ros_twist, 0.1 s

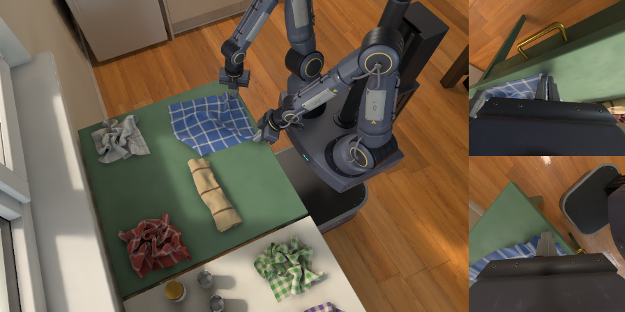R 302 -288 816, 0 0 -100, -80 60 0, 0. L 323 -63 822, 39 -27 -88, 57 82 0, 3. Base. Camera 651 490 1867, -19 -44 -88, -90 44 -3

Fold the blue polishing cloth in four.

right_twist: {linear: {x: 0.000, y: 0.004, z: -0.011}, angular: {x: 0.00, y: 0.00, z: 0.00}}
right_gripper: {position: 0.000}
left_twist: {linear: {x: 0.000, y: 0.000, z: 0.000}, angular: {x: 0.00, y: 0.00, z: 0.00}}
left_gripper: {position: 0.005}
cmd_vel: {linear: {x: 0.000, y: 0.000}, angular: {z: 0.00}}
